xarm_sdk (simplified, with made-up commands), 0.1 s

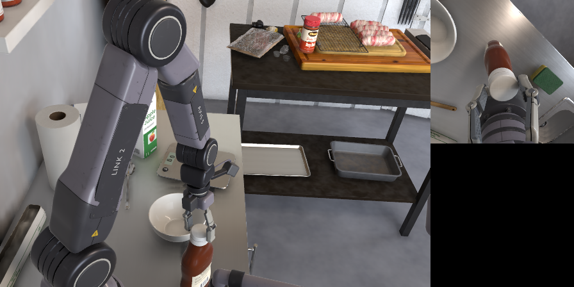R 237 -117 209, -3 -8 -100, -26 -96 9, 43. Camera -324 -305 894, 76 23 -61, 34 -94 7
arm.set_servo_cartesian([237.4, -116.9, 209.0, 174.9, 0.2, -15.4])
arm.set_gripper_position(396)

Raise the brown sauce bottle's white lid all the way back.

arm.set_servo_cartesian([236.9, -117.7, 211.0, 180.6, 0.2, -15.3])
arm.set_gripper_position(314)
